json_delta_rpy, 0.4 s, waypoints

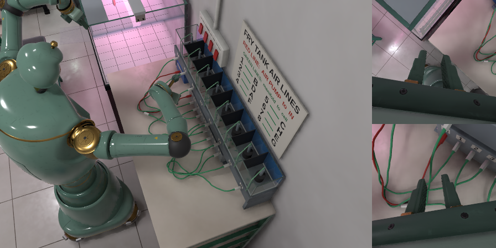R 514 -223 157, 50 16 -85, 30 -95 0, 26. L 434 237 382, 35 0 -94, 1 -100 0, 26. Base. Camera -122 -835 1351, 41 33 -85, 65 -76 2

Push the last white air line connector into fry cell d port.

{"right": {"position": {"x": -29.4, "y": 36.7, "z": 0.3}, "rotation": {"roll": 0.0, "pitch": 1.2, "yaw": 31.9}}, "left": {"position": {"x": 0.1, "y": 0.2, "z": 0.1}}, "base": {"forward": 0.1, "left": 0.0, "turn_left": 0.0}}
